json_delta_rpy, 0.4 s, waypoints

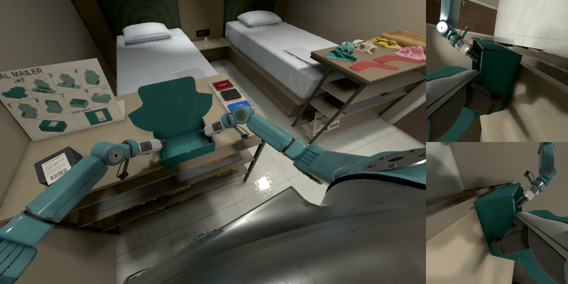R 552 -220 28, 62 -1 -79, 3 100 1, 3, tips 14 48 122, 20 66 124, 4 66 125. L 579 31 30, 62 -7 -78, 11 99 0, 4, tips 15 -49 120, 21 -68 124, 4 -68 125. Base. Head -27 53. Camera 131 -33 562, 53 -27 -80, -45 -89 0

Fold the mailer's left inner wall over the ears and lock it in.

{"right": {"position": {"x": 35.2, "y": -1.0, "z": -2.8}, "rotation": {"roll": -0.2, "pitch": -0.4, "yaw": -0.5}, "grip": 0.00, "thumb": {"thumb_x": 3.7, "thumb_y": 23.5, "thumb_z": -12.8}, "index": {"index_x": 0.2, "index_y": -14.8, "index_z": -5.0}, "middle": {"middle_x": 0.4, "middle_y": -12.7, "middle_z": -4.2}}, "left": {"position": {"x": 39.2, "y": 4.5, "z": -3.5}, "grip": 0.00, "thumb": {"thumb_x": 3.8, "thumb_y": -16.7, "thumb_z": -8.9}, "index": {"index_x": -0.4, "index_y": 12.8, "index_z": -3.7}, "middle": {"middle_x": 0.4, "middle_y": 10.7, "middle_z": -3.3}}, "base": {"forward": 0.0, "left": -0.1, "turn_left": 0.0}}
